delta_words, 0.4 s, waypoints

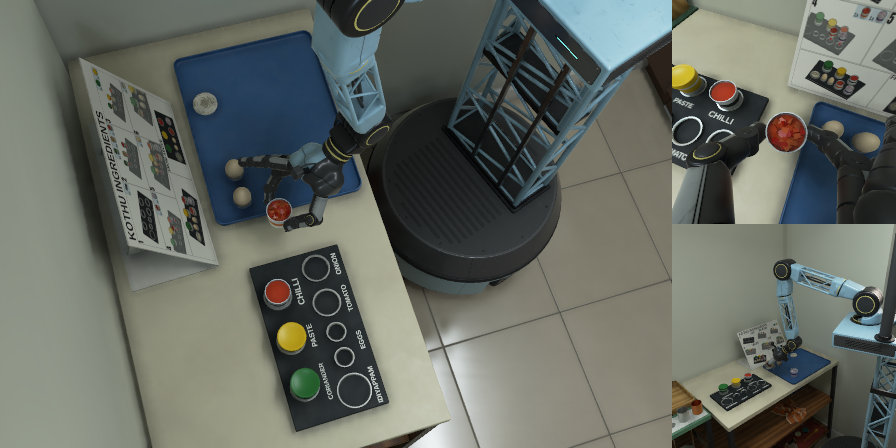R -24 1587 639, -57 72 -40, -58 -1 81, 47, tips 0 -34 176, 30 126 156, 0 37 179, -30 126 155. Camera 1702, 5 93 36, 100 -6 0

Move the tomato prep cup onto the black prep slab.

R right 76 down 20 near 132 tipnear 1 ccw 9 close 15t500506499i500500500m500491498r500499501
